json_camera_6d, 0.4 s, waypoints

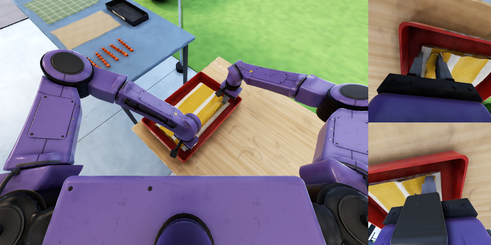R 227 -120 762, 0 44 90, 74 60 -30, 0. L 4 100 649, -3 41 91, -74 -62 25, 33. Base. Head 0 64. Camera 659, 0 -44 -90
{"right": {"position": [0.227, -0.120, 0.762], "rotation": [0.673, -0.666, 0.321, 0.739, 0.603, -0.298], "gripper": 0.000}, "left": {"position": [0.004, 0.100, 0.649], "rotation": [-0.671, 0.666, -0.325, -0.741, -0.622, 0.253], "gripper": 0.033}, "base": [0.000, 0.000, 0.000], "head": [-0.001, 1.120]}

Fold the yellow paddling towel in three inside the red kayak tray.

{"right": {"position": [0.228, -0.119, 0.765], "rotation": [0.673, -0.665, 0.322, 0.739, 0.602, -0.301], "gripper": 0.000}, "left": {"position": [0.004, 0.099, 0.652], "rotation": [-0.670, 0.667, -0.326, -0.735, -0.658, 0.165], "gripper": 0.027}, "base": [0.000, 0.000, 0.000], "head": [0.000, 1.118]}
